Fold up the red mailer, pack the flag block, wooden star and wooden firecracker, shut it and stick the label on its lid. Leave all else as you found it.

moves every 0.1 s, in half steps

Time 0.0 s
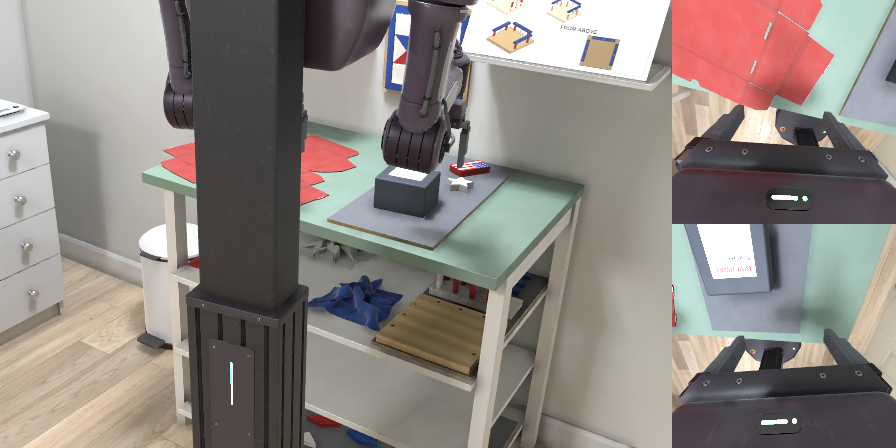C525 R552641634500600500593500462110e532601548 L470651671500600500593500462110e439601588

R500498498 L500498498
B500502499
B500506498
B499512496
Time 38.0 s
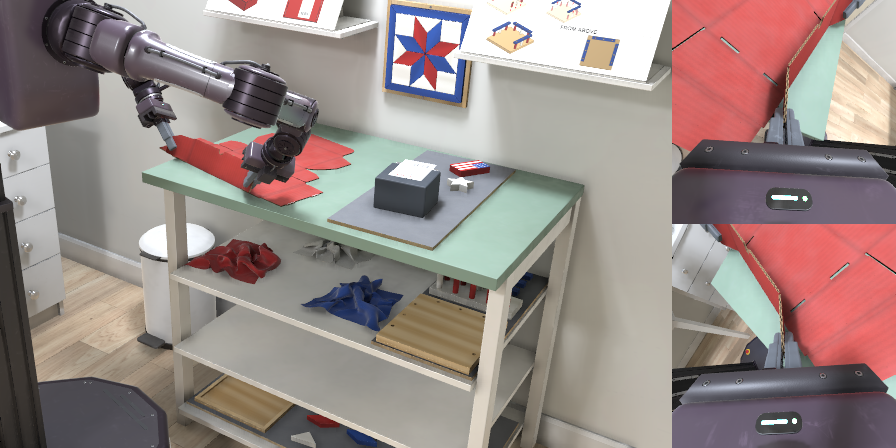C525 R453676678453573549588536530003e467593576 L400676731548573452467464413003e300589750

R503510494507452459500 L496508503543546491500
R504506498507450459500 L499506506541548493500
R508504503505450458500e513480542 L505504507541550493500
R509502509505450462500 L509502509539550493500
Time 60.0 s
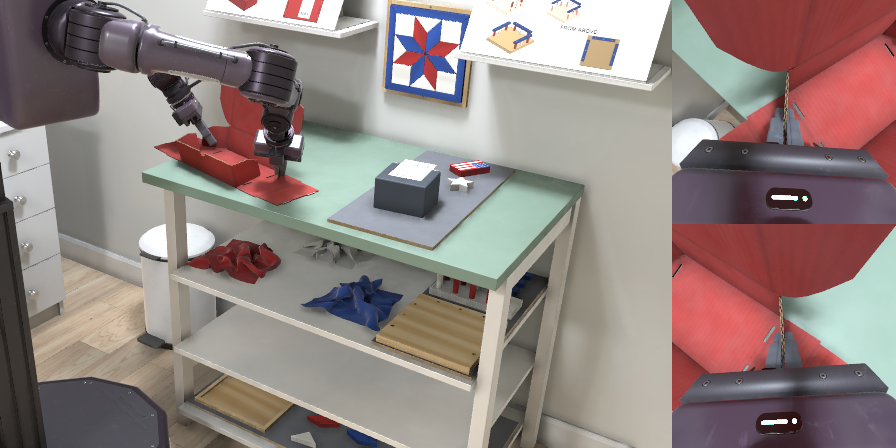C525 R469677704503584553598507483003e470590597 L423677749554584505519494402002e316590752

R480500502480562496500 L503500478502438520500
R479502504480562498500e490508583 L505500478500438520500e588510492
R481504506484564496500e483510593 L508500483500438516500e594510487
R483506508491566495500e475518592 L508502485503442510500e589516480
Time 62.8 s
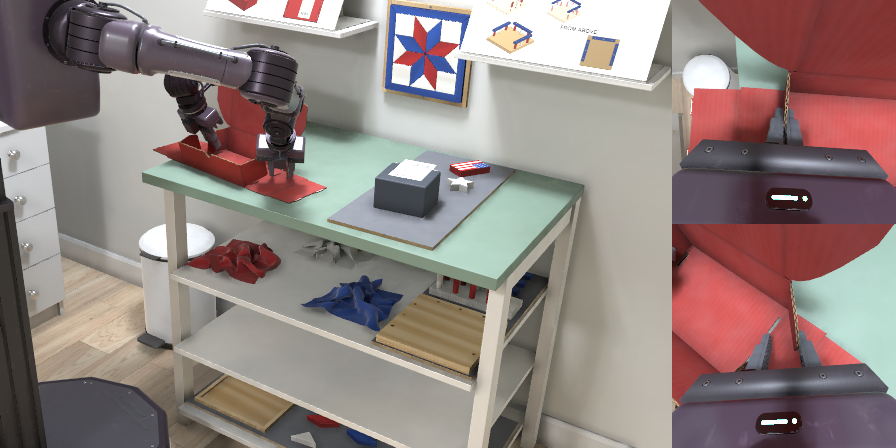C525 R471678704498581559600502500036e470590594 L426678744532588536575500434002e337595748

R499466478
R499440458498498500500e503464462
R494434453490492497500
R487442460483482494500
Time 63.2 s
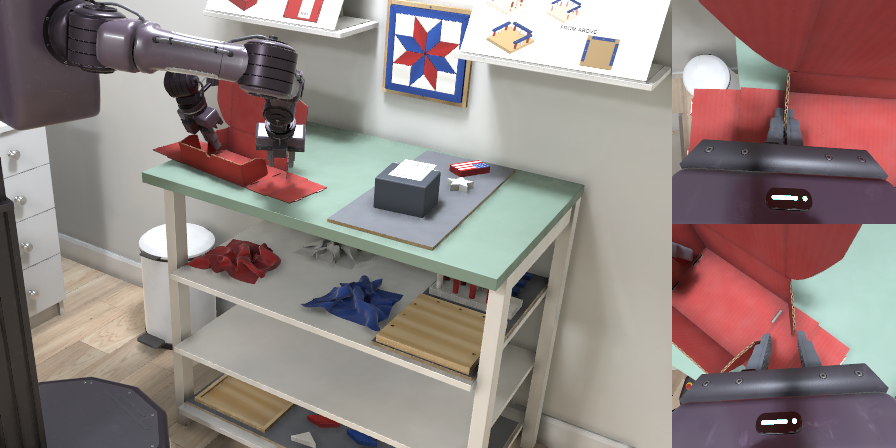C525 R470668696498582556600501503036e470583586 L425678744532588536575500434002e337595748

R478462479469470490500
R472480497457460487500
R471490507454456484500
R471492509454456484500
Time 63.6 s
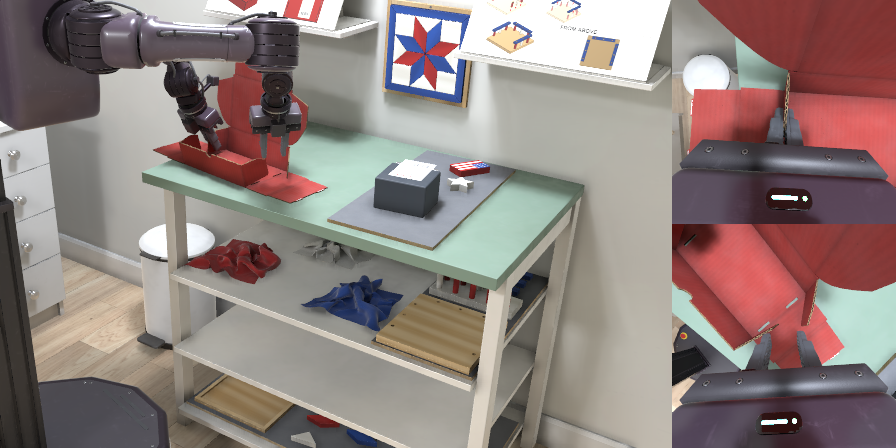C525 R466662694494595530595496531036e471575601 L426678744532588536575500434002e337595748

R471492507454456484500e471458640
R473490505456458485500e455444638
R484492502473474489500
R494496499491492495500
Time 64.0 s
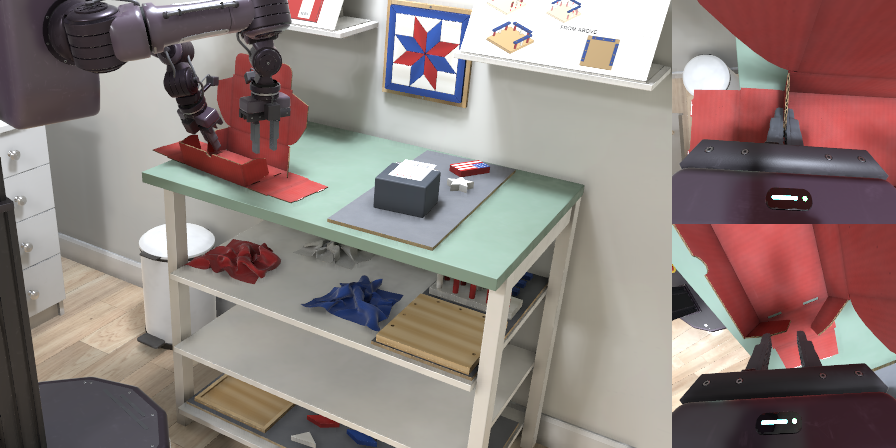C525 R461661696500600501583500556036e465566625 L425678744532588536575500434002e337595748

hold
hold
hold
R498498500
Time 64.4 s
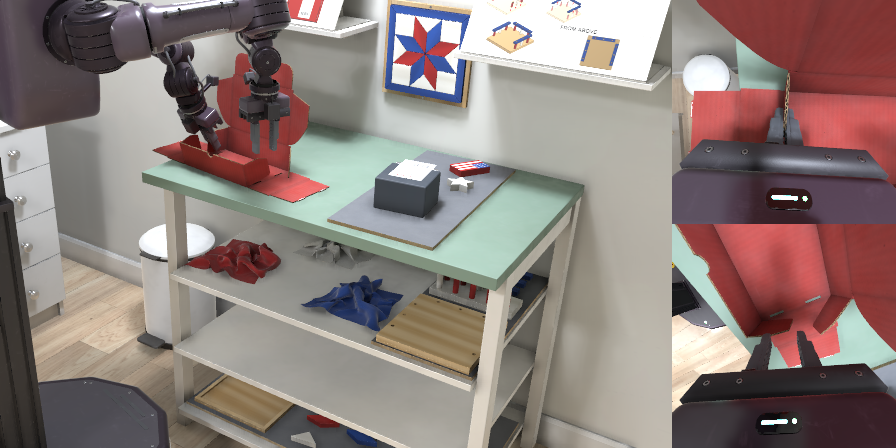C525 R461661695500600500582500557036e465566626 L425678744532588536575500434002e337595748

R498498502
R502500502
R502500502
hold
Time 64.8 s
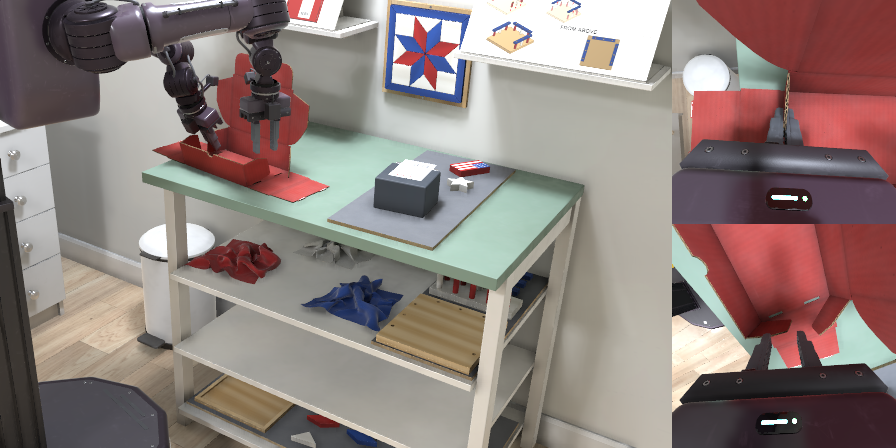C525 R461661696500600500582500557036e464566626 L425678744532588536575500434002e337595748

R498498498
hold
R500498498500500500527
R504504502500498500500
R509508507500494500500
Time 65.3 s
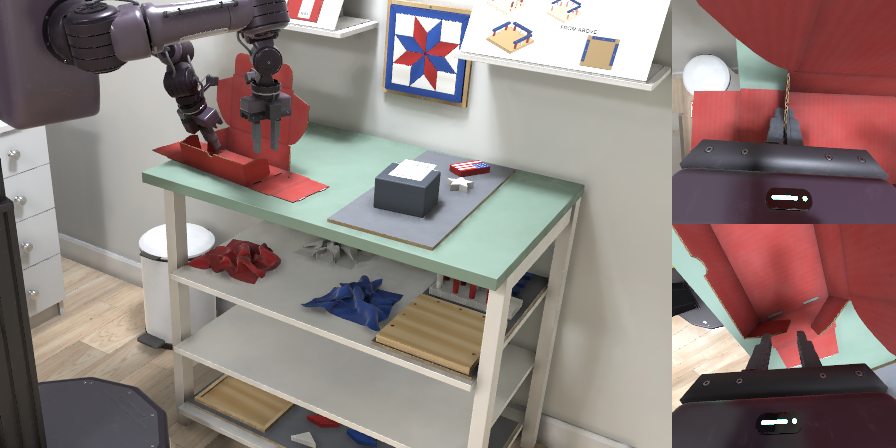C525 R462661696500600500582500557036e464566627 L425678744532588536575500434002e337595748

R511510507500492500500
R511510507500494500500
R509510507500494500500
R509508509500494500500
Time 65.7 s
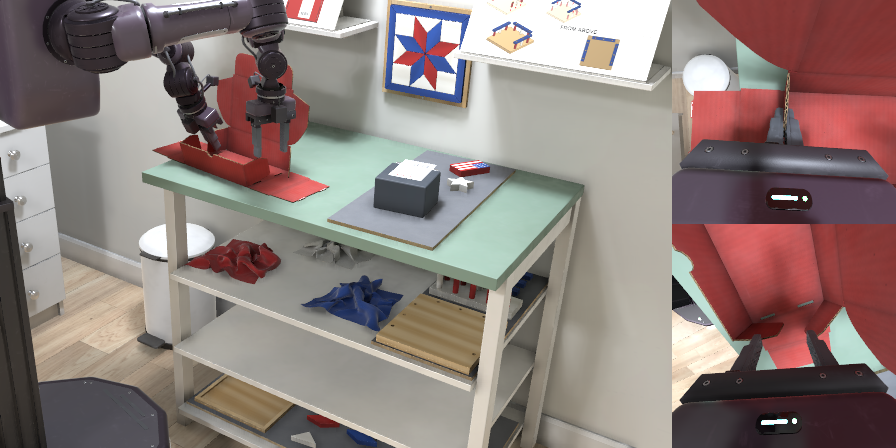C525 R464664699500600499579501562063e463568629 L425678744532588536575500434002e337595748

R509510509502496500500 L498500498504496497500
R509510509 L500500496507490493500
R509512509 L500500496509488493500
R509514509 L502500498507490493500
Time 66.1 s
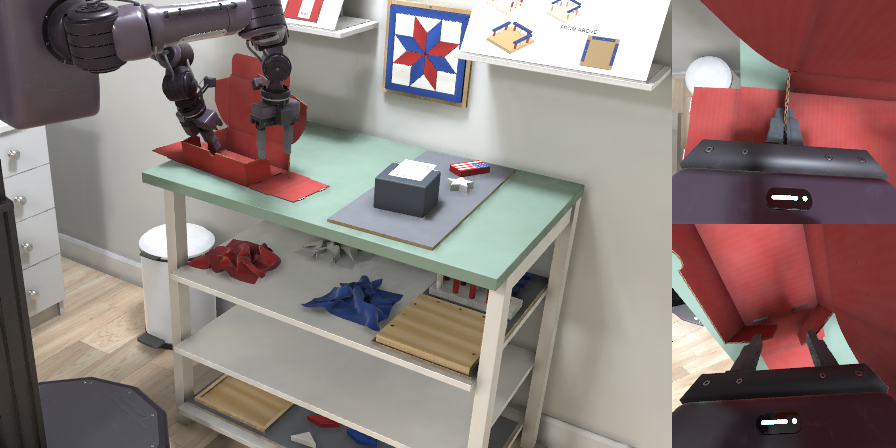C525 R467666701499600500578500563063e462569632 L426678743533585542579500438002e338596748

R504514502
R498514498 L500498500502498498500
R496514498
hold
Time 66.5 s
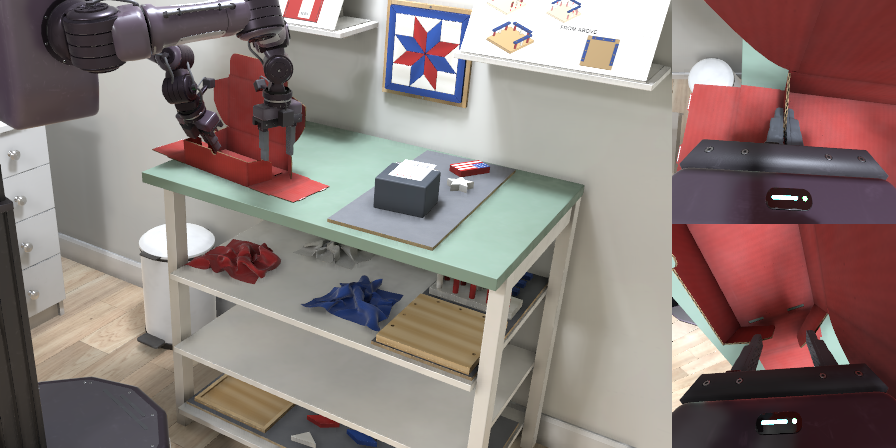C525 R468667702500600500578500563062e462570633 L426678743532584544580500440002e339597747

hold
hold
hold
L500500502
hold
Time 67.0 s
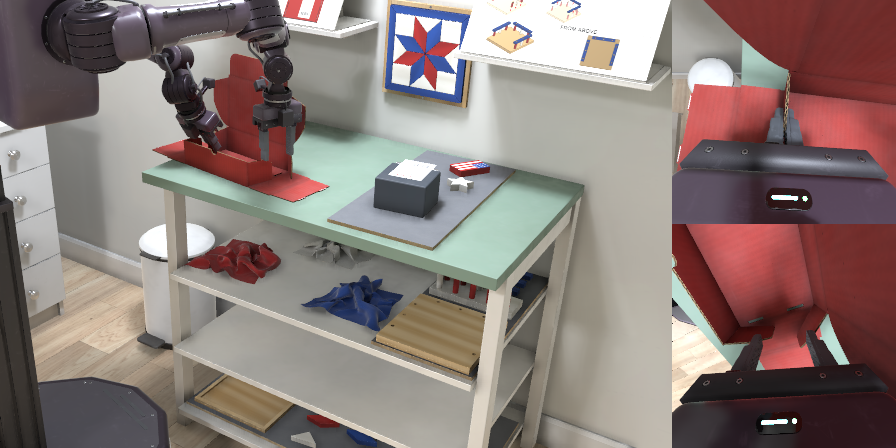C525 R468667702500600501578499563062e462570633 L426678744533584544580500440002e339597747

hold
L500500500500498498533
hold
hold
L500498502500500500500
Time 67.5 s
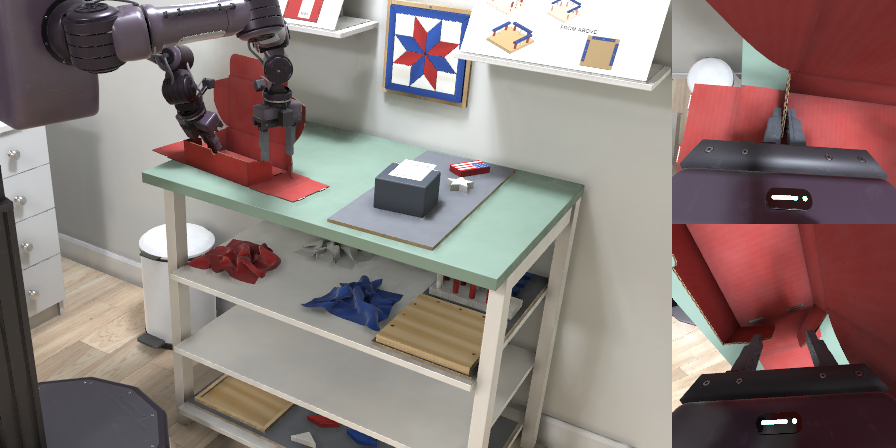C525 R468667702501600501578499563062e462570633 L426679744533583544580500441014e339597747

hold
hold
L503500494
L517500480496504503500
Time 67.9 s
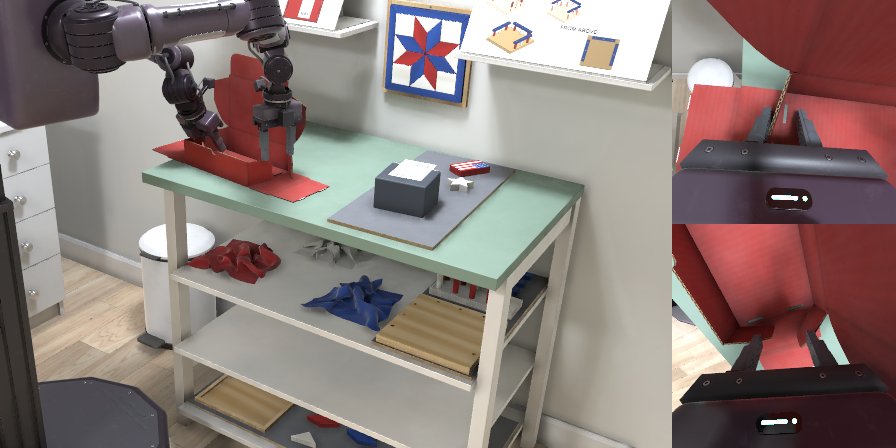C525 R468667702501600501578499563062e462570633 L426679744533584544580500440035e339597747

L533500464491506507500
L541500459493504505500e555500480
L545500463
L550498484
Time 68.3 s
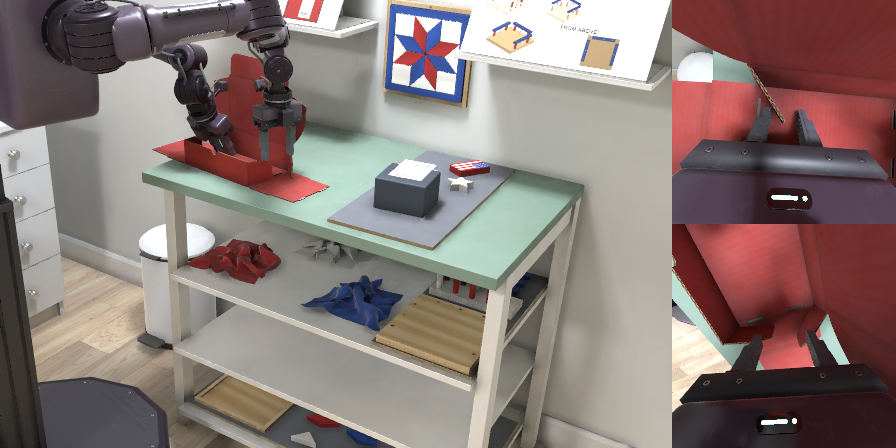C525 R468667702501600501578499563062e462570633 L434679736531586539578500438035e349598743

L548498502
L529498508
L505498507
L480498512500502500500
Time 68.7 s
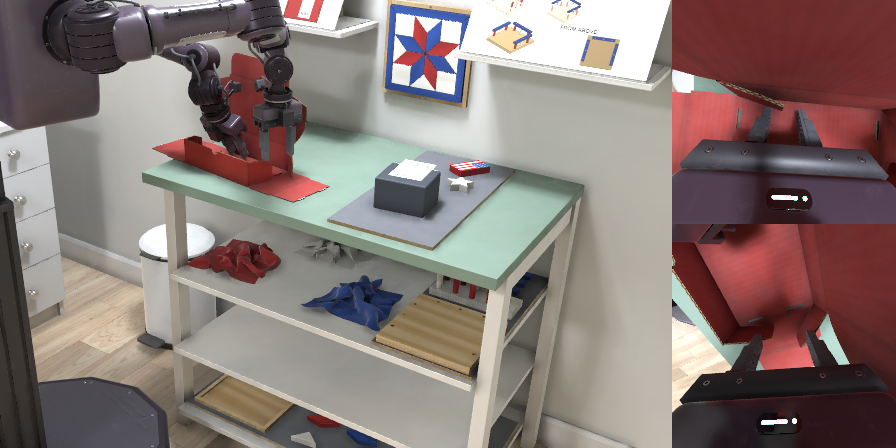C525 R468667702501600501578499563062e462570633 L441679736531587539579500438035e354598740

L459498519
L451500522
L453500523
L453500523e457490519
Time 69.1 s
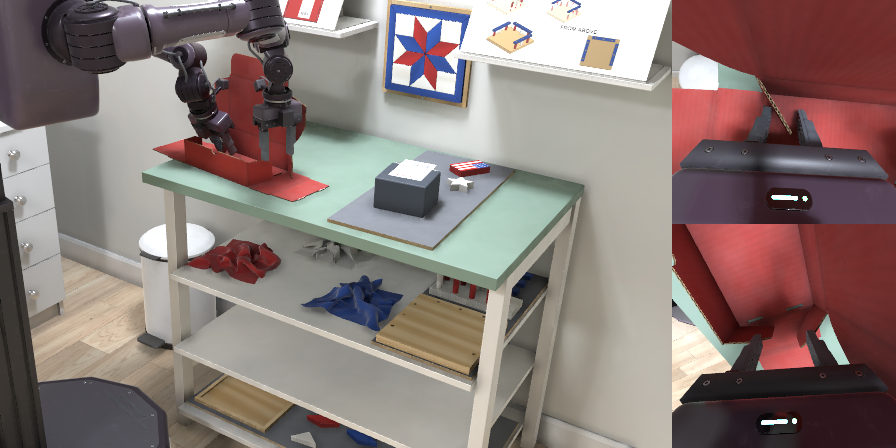C525 R468667702501600501578499563062e462570633 L432679741531587539578500437035e344597745

L453494519e460486517
L463458506e470478515
L470422494498500502500e478472514
L464414498493498505500e478464514
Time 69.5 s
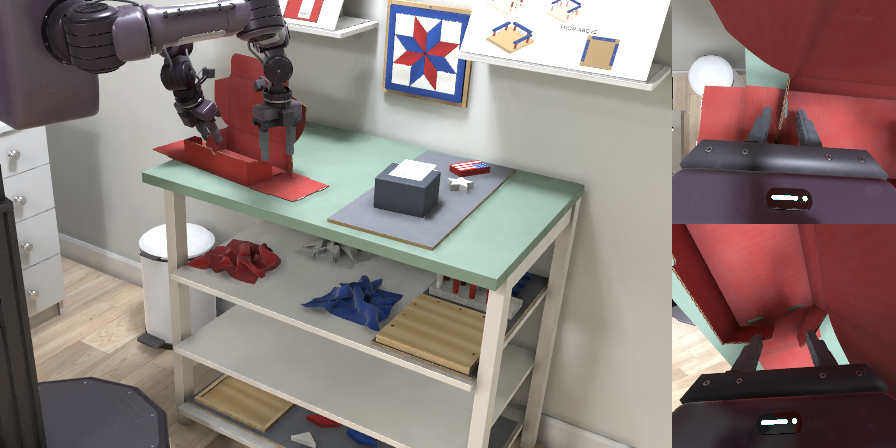C525 R468667702501600501578499563062e462570633 L423670743531587539578500437035e337592749

L451426508487498510500e472450515
L434458528478500517500e458438515
L420488547471500525500e450436514
L413498554466500528500e457446509
